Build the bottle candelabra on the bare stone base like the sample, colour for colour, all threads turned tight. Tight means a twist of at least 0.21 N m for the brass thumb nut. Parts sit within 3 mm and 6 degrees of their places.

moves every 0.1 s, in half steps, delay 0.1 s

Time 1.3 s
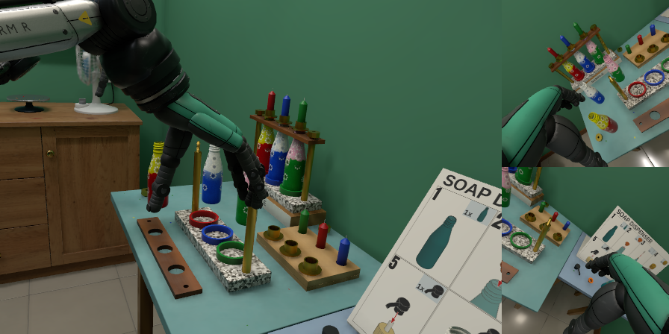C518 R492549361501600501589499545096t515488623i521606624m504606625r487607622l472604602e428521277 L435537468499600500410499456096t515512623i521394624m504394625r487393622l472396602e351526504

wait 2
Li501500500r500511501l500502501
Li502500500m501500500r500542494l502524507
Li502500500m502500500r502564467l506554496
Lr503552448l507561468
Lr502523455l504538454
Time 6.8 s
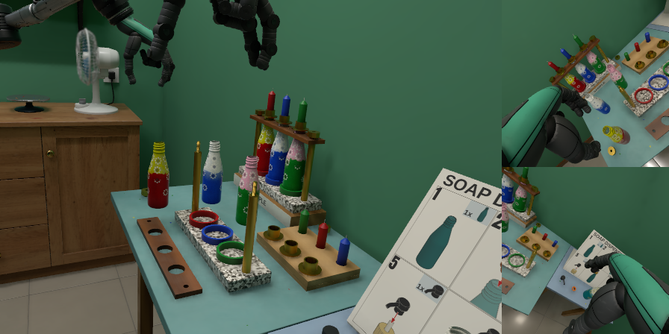C518 R492507361500600501589499545096t515488623i524605624m506606625r490540566l479539559e421465279 L444536479499600499404499471045t515484624i524425626m506423625r490460566l478461560e344511500

L522606530501512498500t500497500
L519600526500510498500t500501500i500501500m501500500
L513580517500508498500t500495499i500504499m500503499r500500499l501499499
L508558508500506500500t500498500i500501500m500501500
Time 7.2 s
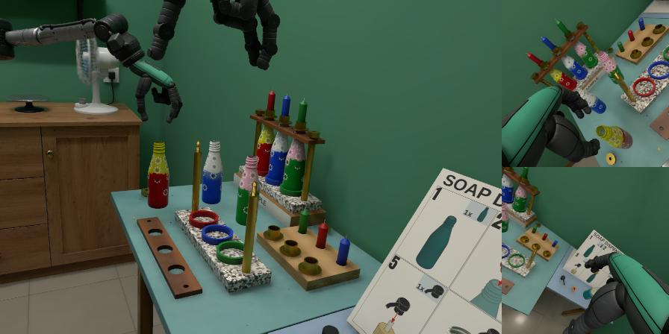C518 R492507361500600501589499545096t515488623i524605624m506606625r490540566l479539559e421465279 L448557485500600499402500479043t515483624i524426625m506424625r490460566l478461560e342518499

L503530503t500495500i500502500m500503500
Lt500500501i500498500m500500501
Lt500501500l500500501
Lm500499500r500500501
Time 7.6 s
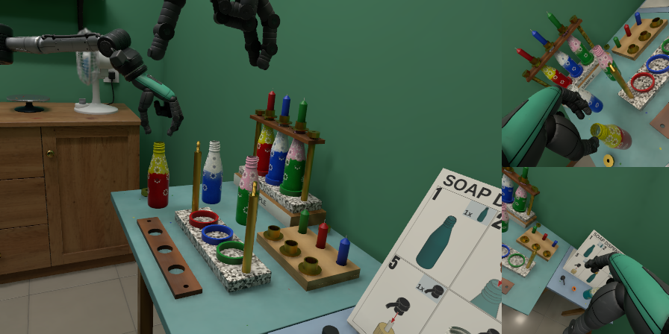C518 R492506361500600501589499545096t515488623i524605624m506606625r490540566l479539559e421464279 L448561485500600499402500480040t515481624i524426625m506426626r490460566l479461560e342519499

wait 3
L502496500
hold
L500498500
hold
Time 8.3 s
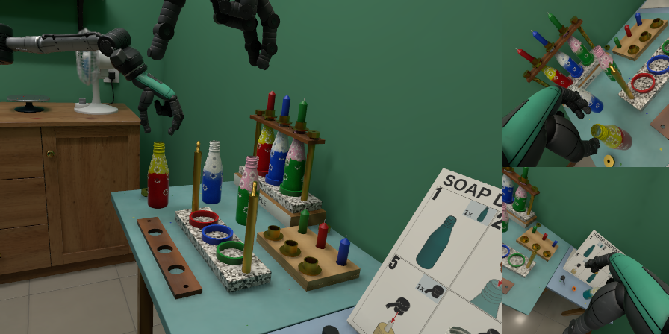C518 R492507361500600501589499545096t515488623i524605624m506606625r490540566l479539559e421464279 L449560485500600499402500480040t515481624i524426625m506426625r490460566l479461560e342519499

hold
L499514502502500500500
L497528505
L497538505
L499538502
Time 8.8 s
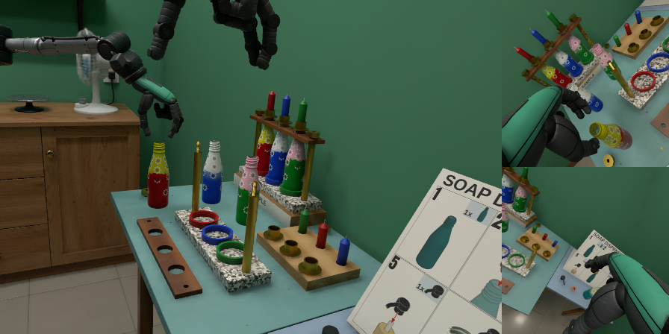C518 R492506361500600501589499545096t515488623i524605624m506606625r490540566l479539559e421464279 L448564486500600500402500480040t515481624i524426625m506426625r490460566l479461560e341520499

L500532500
L502522500
L500510500
hold
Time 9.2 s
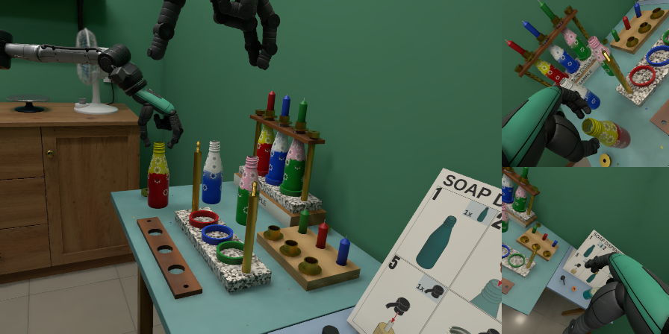C518 R492506361500600501589499545096t515488623i524605624m506606625r490540566l479539559e421464279 L448570486500600500402500480040t515481624i524426625m506426625r490460566l479461560e341522498

hold
hold
Lt500494500i500505500m500506500
Lt500489500i500510500m500511500
Lt500488500i500511500m500512500
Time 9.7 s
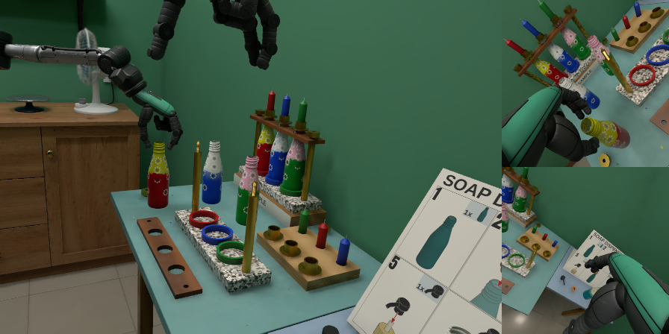C518 R492506361500600501589499545096t515488623i524605624m506606625r490540566l479539559e421464279 L448570486500600500402500480035t515478624i524428625m506429625r490460566l479461560e341522498

Lt500489500i500511500
Lt500502500i500505500m500501500
Lt500495498i499501499m500502498r500500499l500500499
Lt501489496i499503498m500505497r500500497l500500497
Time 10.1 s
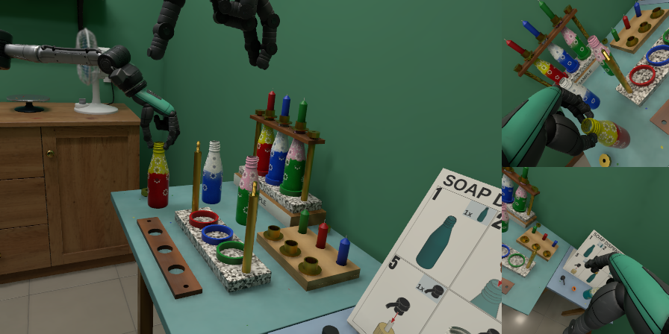C518 R492506361500600501589499545096t515488623i524605624m506606625r490540566l479539559e421464279 L448570486500600500402500480022t515474625i524437626m506436625r490460566l479461560e341522498

Lt501487497i499502499m500505498l501500497
L500492500t501490498i499504499r500500497
L500478500t501490498i499505499r500500497l501499498
L498460492t501490497i499506498m500506498r500500497l500500498
